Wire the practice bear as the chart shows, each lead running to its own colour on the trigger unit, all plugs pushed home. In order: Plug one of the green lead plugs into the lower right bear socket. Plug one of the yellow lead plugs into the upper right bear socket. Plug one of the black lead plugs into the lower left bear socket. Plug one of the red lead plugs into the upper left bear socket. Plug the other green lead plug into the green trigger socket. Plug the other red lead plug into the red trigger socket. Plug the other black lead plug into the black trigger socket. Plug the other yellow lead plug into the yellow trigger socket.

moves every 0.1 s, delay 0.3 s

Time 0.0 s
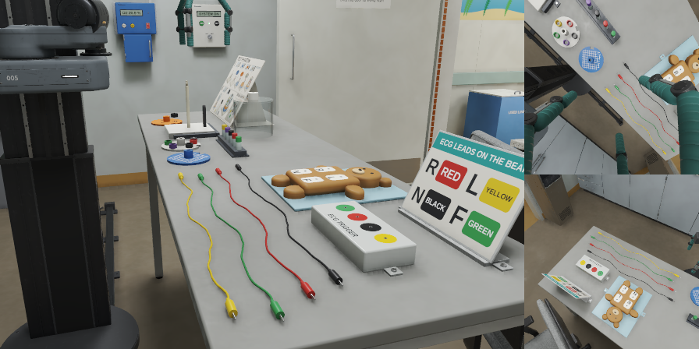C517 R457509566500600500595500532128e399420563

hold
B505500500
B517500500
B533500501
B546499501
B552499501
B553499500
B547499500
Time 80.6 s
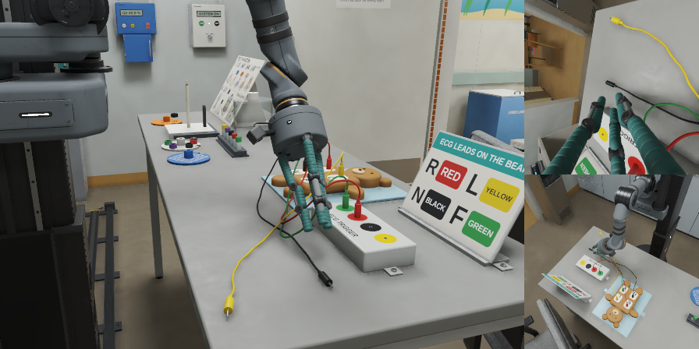C517 R521577433520574435408537514025e486468469

R497505499
hold
hold
hold
hold
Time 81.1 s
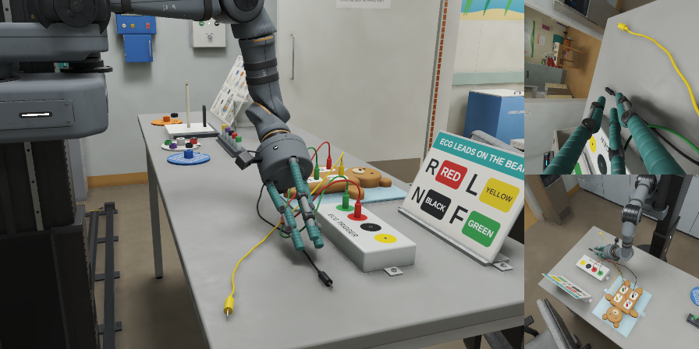C517 R518583431524557422409541501024e485485478

R503502491500499500500
R505504483
R507506478
R508506478500499499500
R506508482
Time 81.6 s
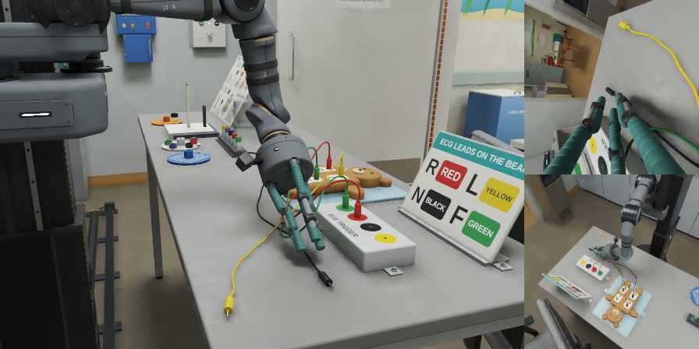C517 R519584429525558422409541501025e485485477

R504510487
R503511492
R501511496
R500507499
hold
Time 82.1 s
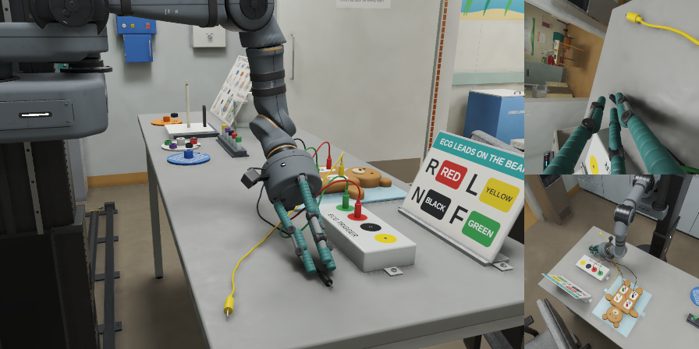C517 R522588419526557422409541500025e489488469

hold
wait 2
R501505499501499501490
R501505499501499501490
R501504499501500501490
R502504499501500500479
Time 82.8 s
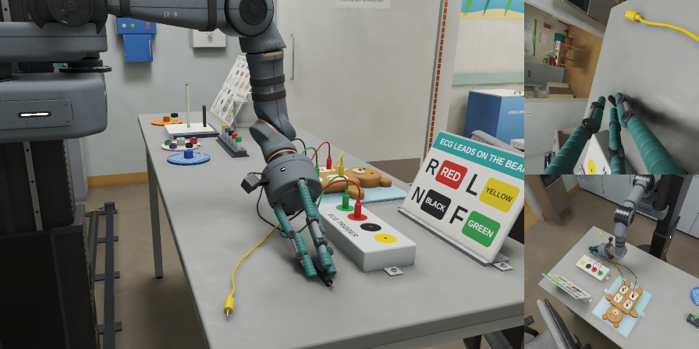C517 R522589419526557422409542500024e490491469

hold
hold
hold
hold
R503488501505500501500
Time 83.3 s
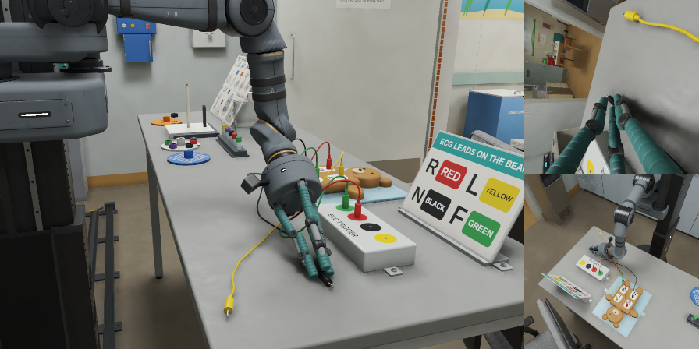C517 R522590419526557422409541500016e490491468

R505475502511501501500
R507469503515504502500
R508471504517505502500
R510476507518505502500
R510482508519504502500
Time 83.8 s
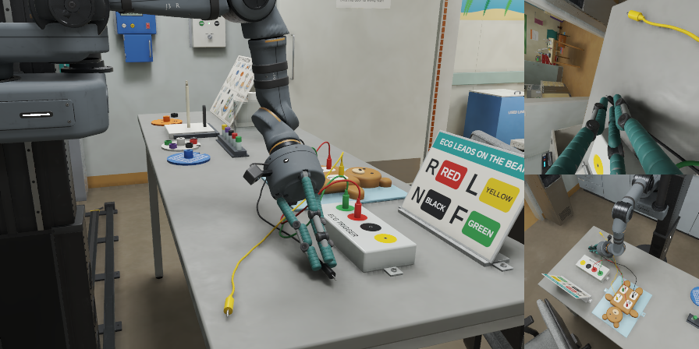C517 R523585419525563427409541503015e490481466

R511486508519504502500
R512488507519504502500
R513489508519504502500
R513490509519504502500
R513491510519504502500
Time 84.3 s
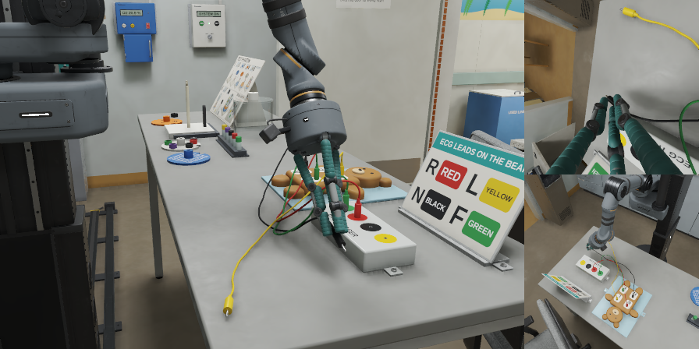C517 R528573423518585450408533523015e488459451

R513491510520504502500
R513491509520504502500
R513492509520504502500
R512492511520504502500
R512493512520504501500
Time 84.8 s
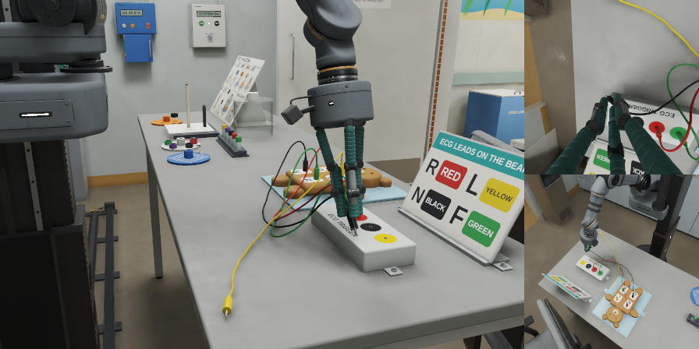C517 R535568428511597480410519539015e487452436

R512495512520504501500
R511497512520503501500
R511500513520503501500
R510504514520504501500
R509508515520504501500
